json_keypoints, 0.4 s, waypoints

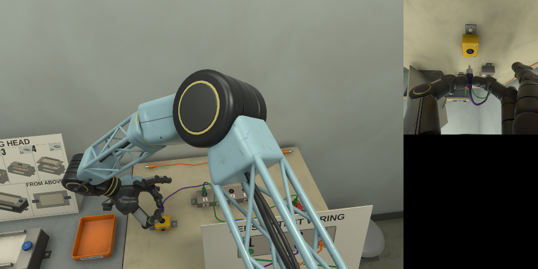R 624 334 956, 5 -62 -78, 100 6 1, 6, tips 0 -17 158, 30 95 176, 0 12 163, -30 99 175. Base. Camera 169 183 1719, 72 1 -69, -3 -100 -4
{"arm": {"points": [618.3, 409.1, 1049.7, 611.1, 333.6, 955.8, 637.0, 335.2, 956.1], "thumb": [0.0, -17.3, 157.7], "index": [30.3, 94.6, 176.1], "middle": [0.0, 11.9, 162.5], "ring": [-30.3, 98.8, 175.0]}, "base": [0.0, 0.0, 0.000]}

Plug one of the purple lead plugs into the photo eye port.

{"arm": {"points": [618.8, 422.8, 1031.0, 614.7, 334.1, 949.7, 634.7, 335.5, 949.6], "thumb": [0.0, 2.5, 143.6], "index": [30.3, 94.8, 175.9], "middle": [0.0, -19.2, 139.4], "ring": [-30.3, 98.4, 175.2]}}
